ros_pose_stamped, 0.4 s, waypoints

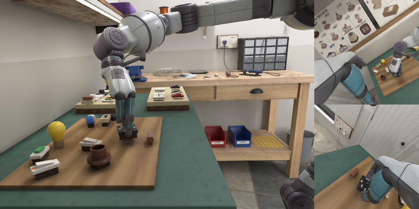R 719 171 55, 0 0 -100, -30 96 0, 29, tips 21 23 153, 22 91 154, 9 54 86. L 610 330 412, 0 0 -100, -100 0 0, 119, tips 22 14 152, 30 -130 154, 6 -130 154. Base. Camera 586 748 261, 8 -97 -24, -100 -7 -4
right_pose: {position: {x: 0.7187, y: 0.1712, z: 0.0554}, orientation: {x: 0.149, y: -0.989, z: 0.000, w: 0.001}}
right_gripper: {position: 0.0292}
right_thumb: {thumb_x: 0.0214, thumb_y: 0.0228, thumb_z: 0.1531}
right_index: {index_x: 0.0218, index_y: 0.0905, index_z: 0.1544}
right_middle: {middle_x: 0.0090, middle_y: 0.0542, middle_z: 0.0861}
left_pose: {position: {x: 0.6103, y: 0.3304, z: 0.4117}, orientation: {x: 0.707, y: -0.707, z: 0.001, w: 0.001}}
left_gripper: {position: 0.1190}
left_thumb: {thumb_x: 0.0215, thumb_y: 0.0137, thumb_z: 0.1519}
left_index: {index_x: 0.0299, index_y: -0.1296, index_z: 0.1536}
left_middle: {middle_x: 0.0058, middle_y: -0.1301, middle_z: 0.1545}
base: {forward: 0.0000, left: 0.0000, turn_left: 0.000}

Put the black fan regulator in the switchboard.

right_pose: {position: {x: 0.7100, y: 0.0833, z: 0.1027}, orientation: {x: 0.249, y: -0.968, z: -0.001, w: 0.006}}
right_gripper: {position: 0.0157}
right_thumb: {thumb_x: 0.0234, thumb_y: 0.0441, thumb_z: 0.1487}
right_index: {index_x: 0.0251, index_y: 0.0690, index_z: 0.1500}
right_middle: {middle_x: 0.0090, middle_y: 0.0542, middle_z: 0.0808}
left_pose: {position: {x: 0.6100, y: 0.3303, z: 0.4118}, orientation: {x: 0.707, y: -0.707, z: 0.001, w: 0.001}}
